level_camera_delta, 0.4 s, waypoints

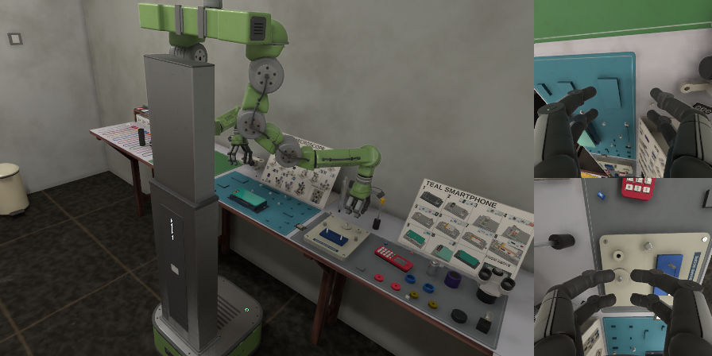R 413 704 1136, 0 100 1, -64 0 -77, 18, tips 19 -17 131, 18 17 131, -18 17 130, -18 -17 131. L -92 730 1636, 10 95 -30, 72 14 68, 76, tips 19 46 147, 18 -46 147, -18 -46 147, -18 46 147. Base. Camera 807, 3 45 89, 100 -7 0

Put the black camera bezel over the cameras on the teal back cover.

R500500500500500500501t500500500i500500500m500500500r500500501 L605506517500500501501t500500500i500499500m500500500r500500500 B500500500
